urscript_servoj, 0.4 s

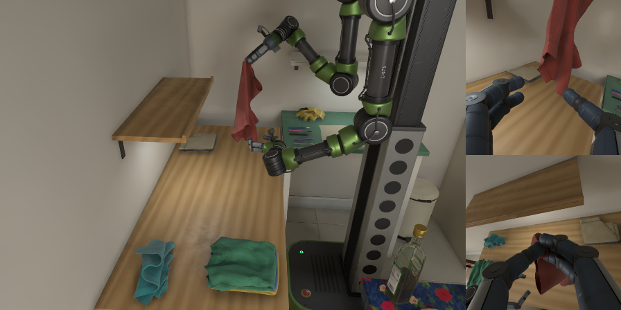R joints 27 -11 143 77 -98 81, 459 -201 502, 75 29 -59, 13 -94 -30, 0, tips 0 -6 145, 12 4 147, -12 5 146. L joints -1 -12 80 83 -94 -15, 408 -6 223, 54 -83 -14, -83 -55 4, 50, tips 0 34 146, 12 -33 147, -12 -33 147. Torso joints 845. Base. Camera 395 1255 891, 8 -86 -51, -100 -9 -1
servoj([0.4746, -0.1905, 2.4939, 1.3376, -1.7023, 1.4064]) # right
rq_move(255) # right
set_thumb([0.000, -0.006, 0.145]) # right
set_index([0.012, 0.004, 0.147]) # right
set_middle([-0.012, 0.005, 0.146]) # right
servoj([-0.0102, -0.2039, 1.3978, 1.4531, -1.6461, -0.2652]) # left
rq_move(154) # left
set_thumb([0.000, 0.034, 0.146]) # left
set_index([0.012, -0.033, 0.147]) # left
set_middle([-0.012, -0.033, 0.147]) # left
set_torso([0.845])
set_base([0.000, 0.000, 0.0000])

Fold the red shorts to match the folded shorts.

servoj([0.4761, -0.1919, 2.4953, 1.3395, -1.7027, 1.4057]) # right
set_thumb([0.000, 0.017, 0.131]) # right
set_index([0.012, -0.016, 0.136]) # right
set_middle([-0.012, -0.013, 0.136]) # right
servoj([-0.0364, -0.1697, 1.3290, 1.4527, -1.6686, -0.3698]) # left
rq_move(155) # left
set_thumb([0.000, 0.034, 0.145]) # left
set_base([0.000, 0.000, 0.0001])
